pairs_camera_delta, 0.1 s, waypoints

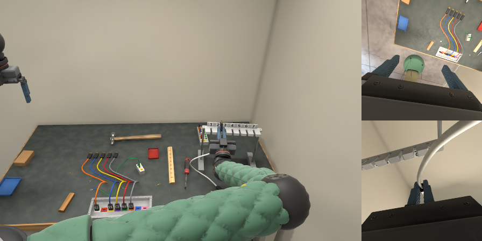R 185 43 1203, 4 -78 63, -100 -4 2, 10. L -613 -74 944, -3 83 55, 99 -6 15, 110. Camera 1003, 3 -83 -56

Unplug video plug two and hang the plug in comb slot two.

R: position x=-2 y=+16 z=+11 rotation rx=-0.3 ry=+0.1 rz=+0.1 grip=-10 | L: position x=+0 y=+0 z=-1 rotation rx=+0.1 ry=+0.0 rz=-0.1
